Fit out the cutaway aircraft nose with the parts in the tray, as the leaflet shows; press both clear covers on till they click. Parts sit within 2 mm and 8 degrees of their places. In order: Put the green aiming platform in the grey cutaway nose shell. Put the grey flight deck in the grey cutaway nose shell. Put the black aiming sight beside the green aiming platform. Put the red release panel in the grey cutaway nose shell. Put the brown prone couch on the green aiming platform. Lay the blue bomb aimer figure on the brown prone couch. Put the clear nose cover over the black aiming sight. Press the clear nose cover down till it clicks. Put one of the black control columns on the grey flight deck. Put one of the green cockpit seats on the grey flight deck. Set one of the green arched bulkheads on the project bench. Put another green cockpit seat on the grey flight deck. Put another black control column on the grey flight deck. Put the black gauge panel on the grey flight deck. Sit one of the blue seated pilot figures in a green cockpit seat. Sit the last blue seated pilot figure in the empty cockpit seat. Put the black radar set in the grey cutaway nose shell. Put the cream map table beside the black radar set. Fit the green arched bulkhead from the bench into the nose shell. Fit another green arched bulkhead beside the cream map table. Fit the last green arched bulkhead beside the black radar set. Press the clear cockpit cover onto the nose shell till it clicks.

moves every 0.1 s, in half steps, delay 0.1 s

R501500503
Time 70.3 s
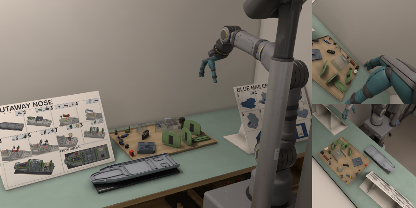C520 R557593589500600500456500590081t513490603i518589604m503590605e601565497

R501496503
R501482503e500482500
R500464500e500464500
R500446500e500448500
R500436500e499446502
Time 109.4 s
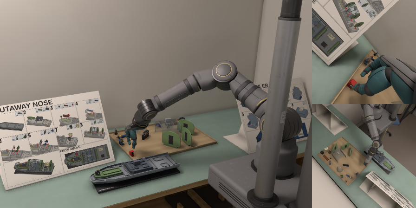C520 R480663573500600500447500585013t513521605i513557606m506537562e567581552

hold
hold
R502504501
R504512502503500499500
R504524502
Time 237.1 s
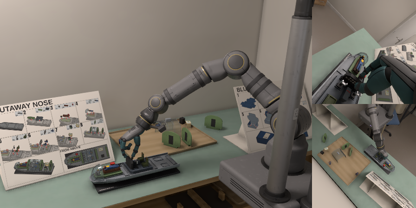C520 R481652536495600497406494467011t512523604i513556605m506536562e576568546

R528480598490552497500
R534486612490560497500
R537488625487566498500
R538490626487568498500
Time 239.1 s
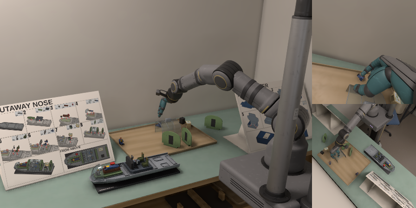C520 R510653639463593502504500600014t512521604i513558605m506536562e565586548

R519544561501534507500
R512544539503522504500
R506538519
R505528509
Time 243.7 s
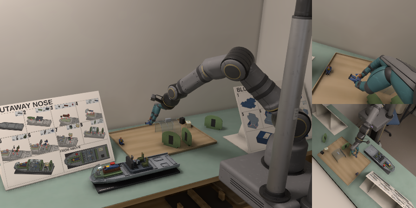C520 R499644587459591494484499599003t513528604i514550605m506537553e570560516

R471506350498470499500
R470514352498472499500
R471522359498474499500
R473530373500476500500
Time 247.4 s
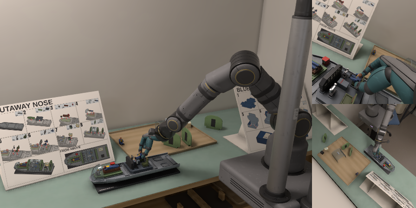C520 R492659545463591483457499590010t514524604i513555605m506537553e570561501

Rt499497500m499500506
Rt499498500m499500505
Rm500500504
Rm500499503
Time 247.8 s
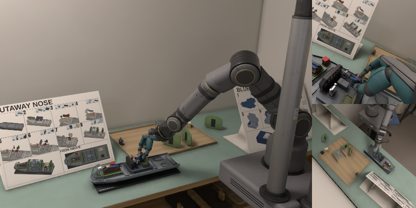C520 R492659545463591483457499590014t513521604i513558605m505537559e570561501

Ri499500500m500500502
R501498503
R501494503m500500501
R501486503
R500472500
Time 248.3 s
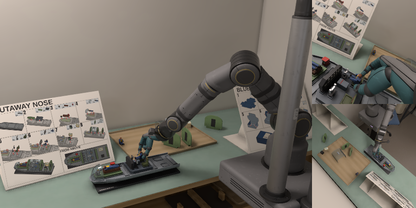C520 R492657545463591483457499590015t513520604i512559605m505536562e570561501

R502456501
R497450505501496498500
R492454516505486494500
R485466531511476487500
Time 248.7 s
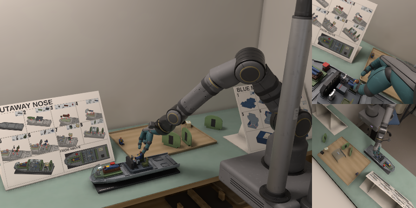C520 R491650545464592483455499589015t513520604i512559605m505536562e573558500

R479478543517464479500
R473486556521454475500
R466494566528444471500
R462500573534438472500
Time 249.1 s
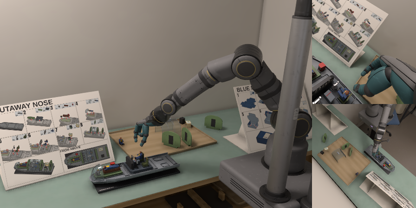C520 R487648554481597488434497575015t513520604i512559605m505536562e572558511

R461504575539434475500
R464508574542434478500
R467512573544434484500
R467516571544434488500
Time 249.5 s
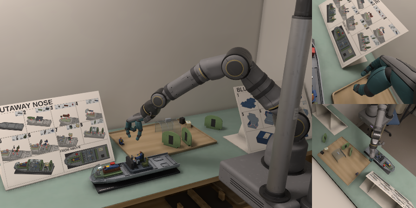C520 R481649567497600508410494543015t513520604i512559605m505536562e568564525

R467520571545434491500
R468522569546432496500
R468524569547432501500
R470526570546432507500
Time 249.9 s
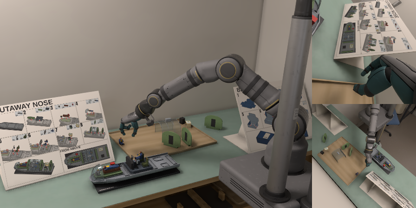C520 R475653579493594533400492502015t513520604i512559605m505536562e568572540

R470528570544432510500
R473530569542434514500
R475528565540436518500
R478526563535444519500
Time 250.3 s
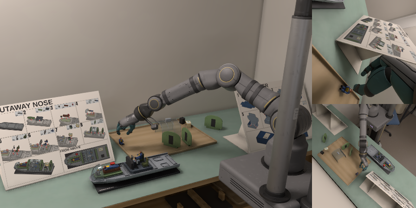C520 R469658591471582549408491461015t513520604i512559605m505536562e574589559

R482524554529452519500
R488522543522464515500
R493520528514474512500
R497514516
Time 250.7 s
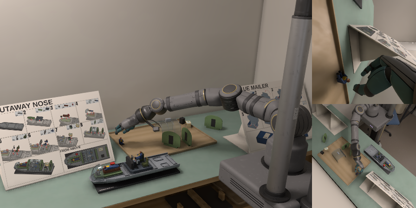C520 R466662600451571550422490438015t513520604i512559605m505536562e578609565

R499508506505492504500
hold
hold
hold
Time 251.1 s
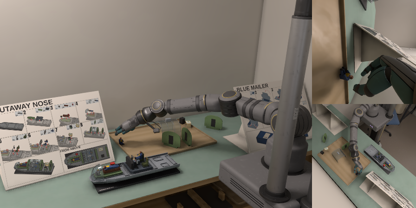C520 R465663601449570550424490436015t513520604i512559605m505536562e578613565

hold
hold
R501498498
hold
R501498498
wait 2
R502502501500502500500
R504508502
R504518502498502499500
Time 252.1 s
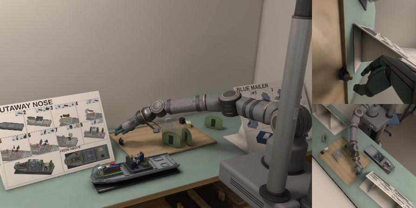C520 R465663600449570551423490436015t513520604i512559605m505536562e578612565

R504526502
R501534503
R502536501
R502528501
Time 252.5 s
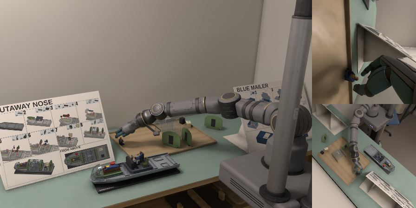C520 R465669601450571550423490437015t513520604i512559605m505536562e577616564

R502518501t500503500i500497500
R502510501t500505500i500495500
Ri500495500
Rt500504500i501495500
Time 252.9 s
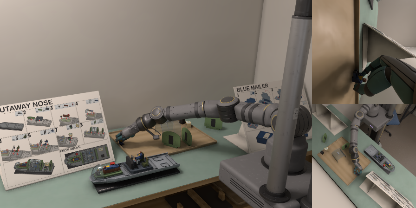C520 R465672601450570550423490437010t513523604i513556605m505536562e576618563

R502500501t500504500i501495500
Rt500504500i501495500
Rt500504500i500499500
Rt500502499i500496499
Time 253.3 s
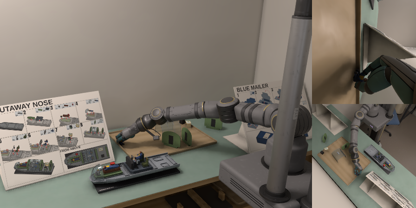C520 R465672601450570550423490437005t513527605i513552606m505536562e576618563

Rt501505498i501492497m500500499
Rt501509497i502488496m500500497
R502496501t501509497i502487496
R502490501t500507498i501490497m500500497
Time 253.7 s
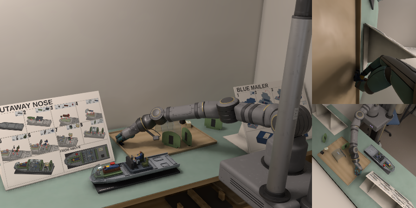C520 R465672601450570550423490437003t513528604i513551605m505537560e576618563

R503478499502502501500t500506498i501492497m500500497
R504464493503506504500t500503499i501496498
R506452483505512504500i500496499m500500497
R510446461505522509500
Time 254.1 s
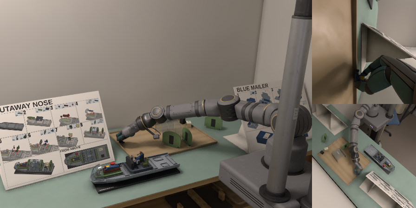C520 R466668600450569552422490438004t513527604i513550605m505537558e579613566

R518448440505534513500t501505499i501496499
R530450421504548520500t501506498i501494498e456310423
R540446419503560526500t501507498i501493498m500501499
R546442420499572529500t501508498i501492498m500501498
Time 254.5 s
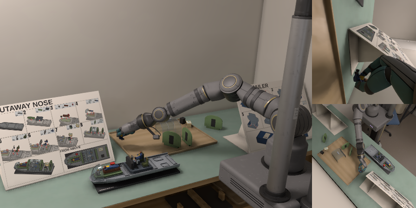C520 R469658587457563565411482459004t513527604i513550605m505537556e574584557

R546444416493576528500t500509497i501491497
R544452406487576522500t501510497m500500498
R543458399481574515500i502490496
R540464395476574508500i502491497e482472431
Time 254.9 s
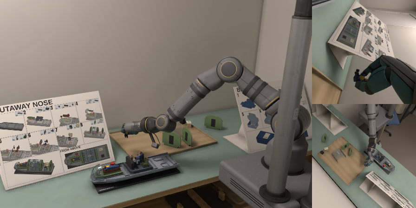C520 R477649573479562575406467502003t513528604i513550605m505538553e568571539

R539470392473574500500e482488442
R537478393473574491500
R535484392474572485500
R534494394479572479500
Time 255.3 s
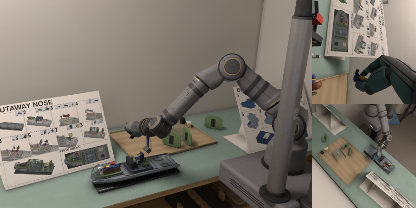C520 R484645558507572569414469541003t513528604i514550605m505538553e565570529

R535504397484572474500
R531522406489566472500
R528536420493556474500
R521550443497540479500
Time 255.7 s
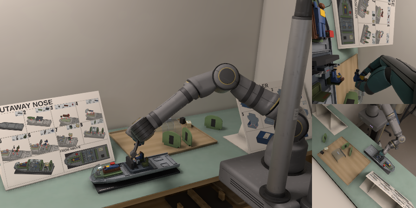C520 R491647539546573550438486577003t513528604i514550605m505537553e556581520

R515556465500526487500t501506498i500494498
R509550482499514493500t501504499i500497499m500500501
R505538494m500500502
R503520499i500496499
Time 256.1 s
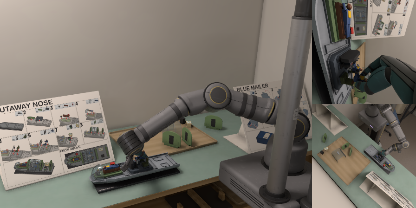C520 R494655534556570544447490584004t513527604i514550605m505537553e551592516

R502510501500500500500m500500502
hold
hold
R501498503
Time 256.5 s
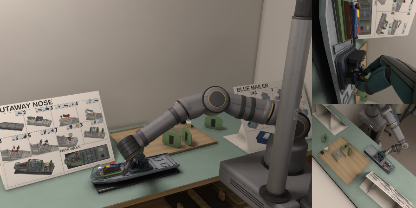C520 R494657534557570543447490584004t513527604i513551605m506537556e551593515

hold
hold
R501498503
R500498504
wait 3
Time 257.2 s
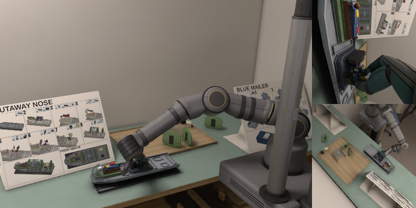C520 R494656534557570543447490584004t513527604i513551605m506537556e551593515

hold
R504500502497500496500
R505502503495502493500
R505502503493502492500
R505504503493502492500
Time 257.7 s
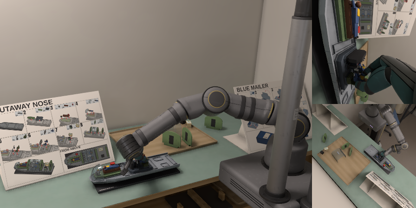C520 R494657534559569541448494585004t513527604i513551605m506537556e551593516

R505504504
R505506504497502496500
R503506504
R503506504
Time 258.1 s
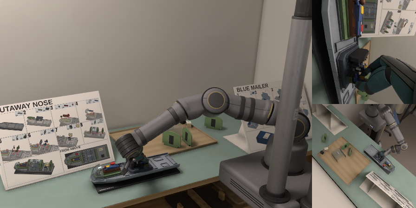C520 R495658534561568539448497586004t513527604i513551605m506537556e551595516

R503506504
R503506504
hold
hold
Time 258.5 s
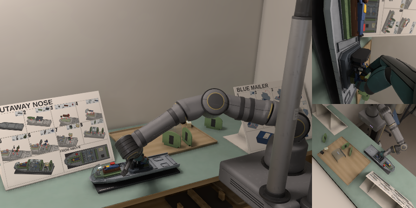C520 R495659535561568539449497586004t513527604i513551605m506537556e551595516

hold
Rt500502500i500498500
Rt501500500i500499500
Rt500499500i500501500
Rt500498500i500502500
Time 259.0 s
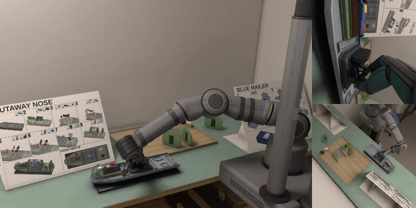C520 R495659535561569539448497586005t513526604i513551606m506537556e551595516

Rt500498500i500503500
Rt500497500i500503500
Rt500495500i500506500m500500502
Rm500501503
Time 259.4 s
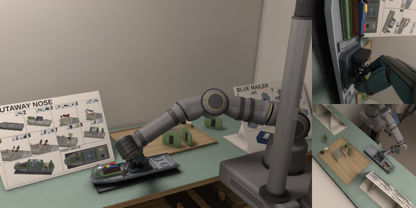C520 R495659535561569539448497586011t513523604i513555606m506537556e551595516

hold
Rm500500502
Rm500500502
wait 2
Rm500500501
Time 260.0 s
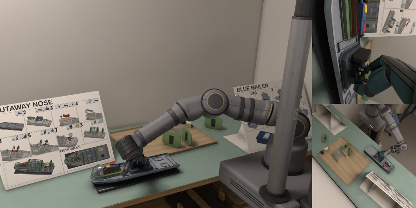C520 R495659535561569539448497586015t513520604i513559606m506538560e551595516

R502494501
R502484501
R502470501m500499501
R503454504
R505448512499500506500t500498501i500502500
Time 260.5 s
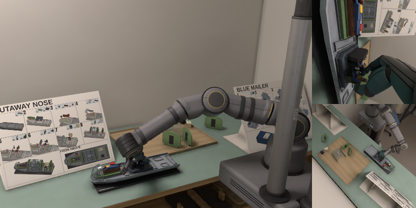C520 R495655535561569539448497586015t513520604i513559606m506537561e551593516

R511450528497498514500m500499501
R520458550497498525500t500498500
R530466575493496537500
R541472598494496548500
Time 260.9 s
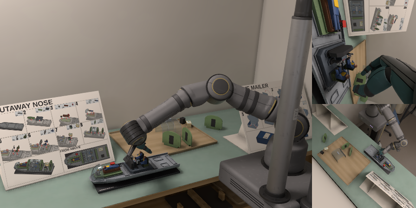C520 R498647543549578539448491585018t513518604i513561606m506536562e557580524

R549478618497494556500
R555484629500494558500
R558490636505492558500
R559494638509492554500
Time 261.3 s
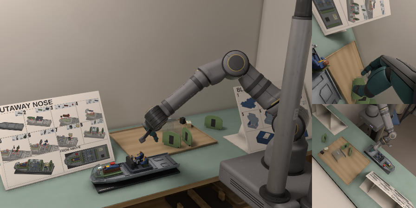C520 R504645563521589540450475583018t513518604i513561606m506536562e573563534

R560498641512490548500
R559502643515490541500
R557506646517490533500
R557508648517490524500
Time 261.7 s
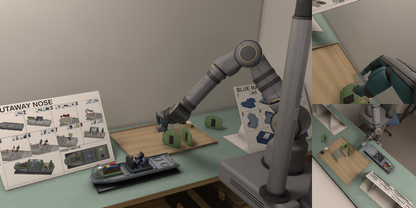C520 R513645587496587548455455577018t513518604i513561606m506536562e583558539

R554508649513490515500e531514555
R554510649508490506500e534518557
R553510651501490498500
R553514651495488493500
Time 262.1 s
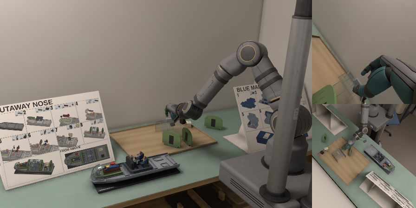C520 R523647616488585552452449572018t513518604i513561606m506536562e588561548

R553514651485488490500
R553518651474488489500
R552520653465490490500
R550526647460490491500
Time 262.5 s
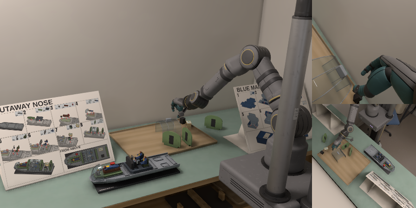C520 R532651642491592537445464575018t513518604i513561606m506536562e593567558

R546530638458492495500
R535534615462492497500
R526536588469494500500
R516536559478496500500
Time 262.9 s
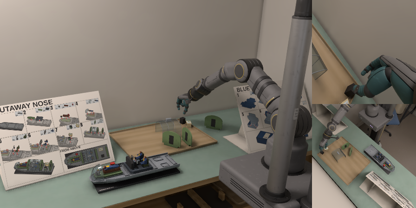C520 R539658660492599515441483579018t513518604i513561606m506536562e589584567

R510532534487498500500
R504522515
R500512504
hold
